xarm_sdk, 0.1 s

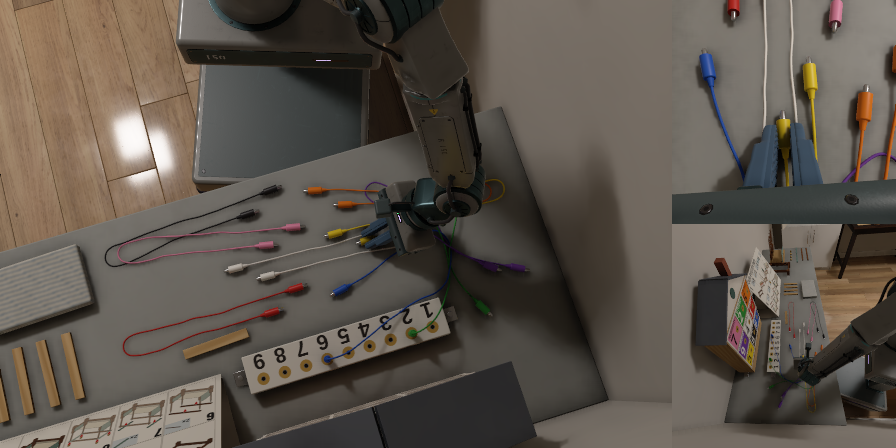R 474 211 17, 19 -54 -82, -94 -33 -1, 10. Camera 726 166 1309, -21 -1 -98, -3 100 -1
arm.set_servo_cartesian([474.3, 211.4, 17.3, -179.6, -35.3, -71.2])
arm.set_gripper_position(79)

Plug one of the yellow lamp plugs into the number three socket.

arm.set_servo_cartesian([475.3, 211.6, 25.1, -179.5, -35.3, -71.2])
arm.set_gripper_position(3)
